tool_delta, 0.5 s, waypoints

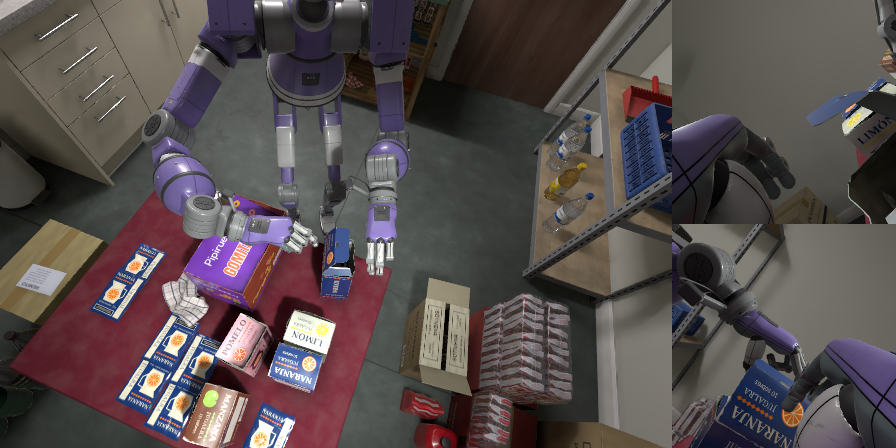R -33 686 335, 60 80 -9, 79 -61 -10, 34, tips 15 13 124, 15 81 125, 6 44 74, -10 40 66. L 139 701 300, 10 81 -58, 15 57 81, 40, tips 15 -20 124, 24 -75 125, 6 -74 125, -10 -40 66. Base. Camera 877, 6 87 50, 100 -7 0

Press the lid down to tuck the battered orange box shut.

R501528542497498491502t500499500i500500500m500500500r500500500 L502500499500500500501t500500500m500500500r500499499 B500500500
